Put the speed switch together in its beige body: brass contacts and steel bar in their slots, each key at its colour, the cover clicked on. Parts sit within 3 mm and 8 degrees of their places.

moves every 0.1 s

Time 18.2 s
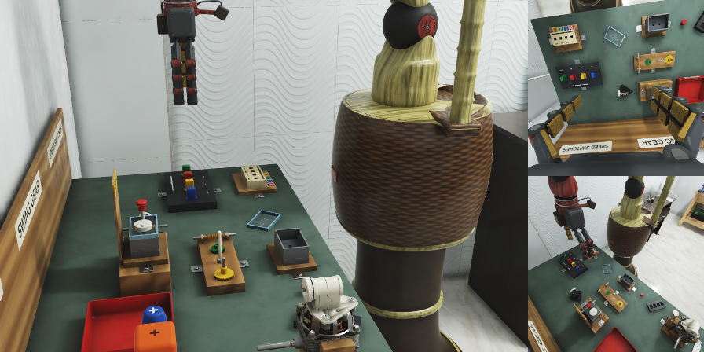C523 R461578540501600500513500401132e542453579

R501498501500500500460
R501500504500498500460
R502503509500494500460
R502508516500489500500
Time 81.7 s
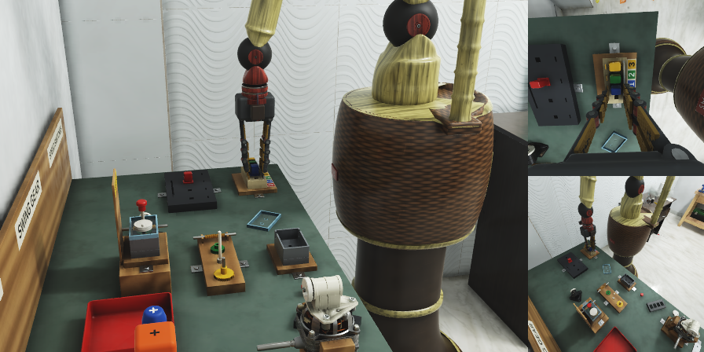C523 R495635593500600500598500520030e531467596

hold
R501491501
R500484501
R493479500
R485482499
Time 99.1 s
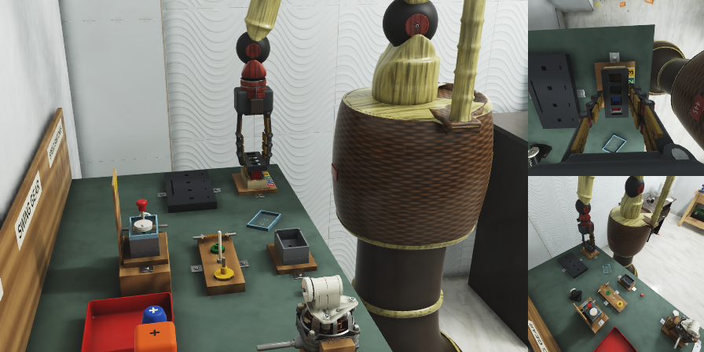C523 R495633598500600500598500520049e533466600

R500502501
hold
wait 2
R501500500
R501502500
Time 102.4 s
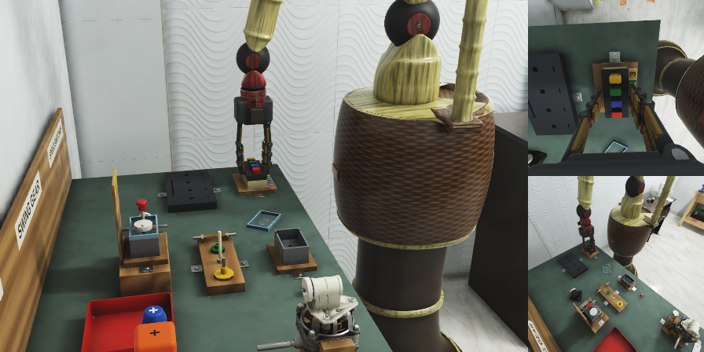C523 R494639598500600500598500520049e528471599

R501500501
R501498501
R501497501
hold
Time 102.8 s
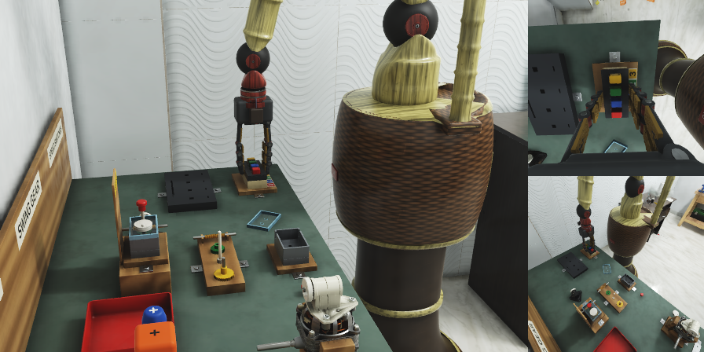C523 R494639598500600500598500520049e528470599

hold
R502498501
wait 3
R502498501500500500517
hold
hold
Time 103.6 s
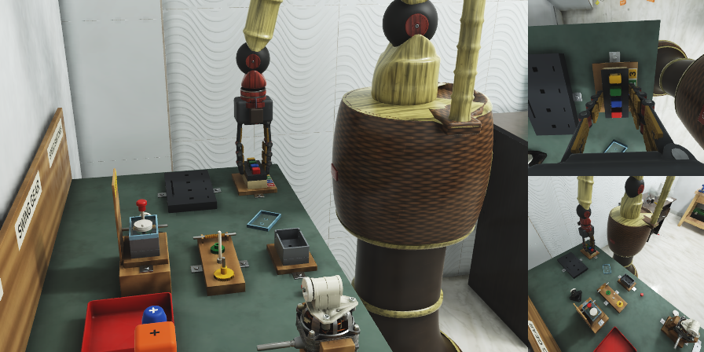C523 R494639598500600500598500520049e528470599

hold
hold
hold
R500494500
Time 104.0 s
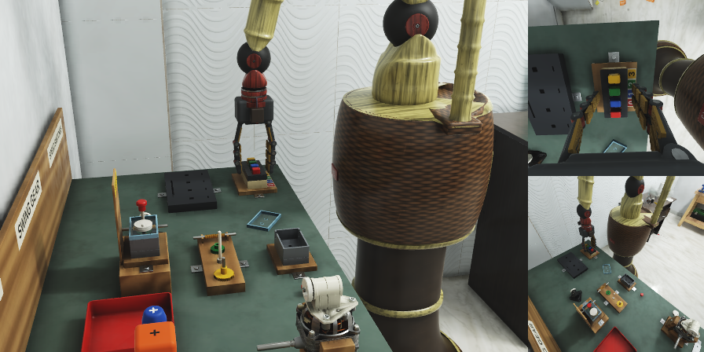C523 R495639598500600500598500520066e529470600

R500482500
R501467501
R505454502
R509451503
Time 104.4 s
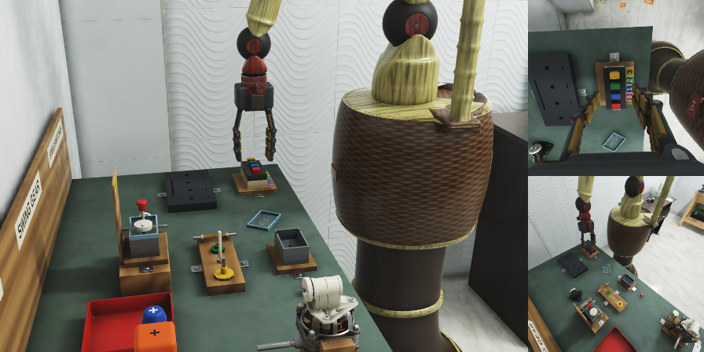C523 R495628598500600500598500520066e538462600

R510460503
R509474502
R504488501
R501496501
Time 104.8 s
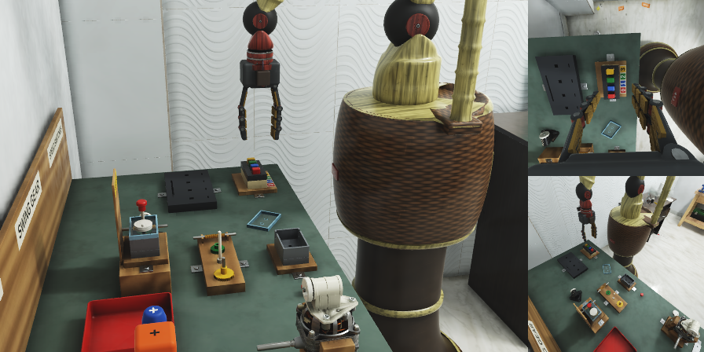C523 R498616599500600500598500520066e549455600

hold
hold
hold
hold
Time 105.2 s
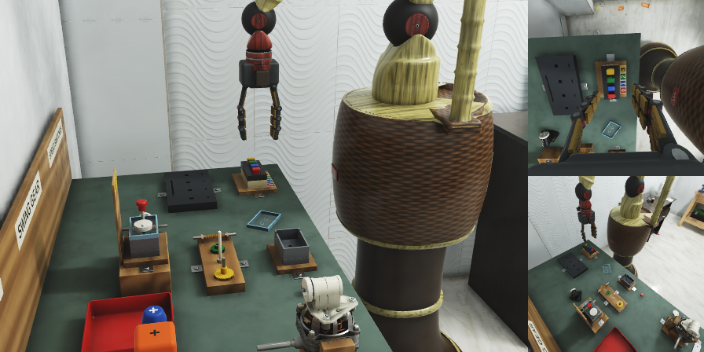C523 R498616599500600500598500520066e549455600

hold
hold
hold
hold
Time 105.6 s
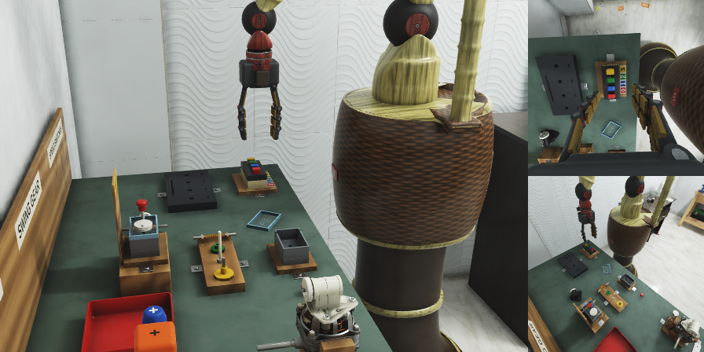C523 R498616599500600500598500520066e549455600

hold
hold
hold
hold
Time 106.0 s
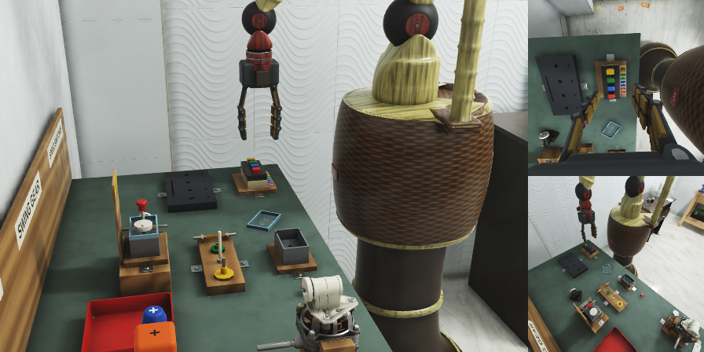C523 R498616599500600500598500520066e549455600

done
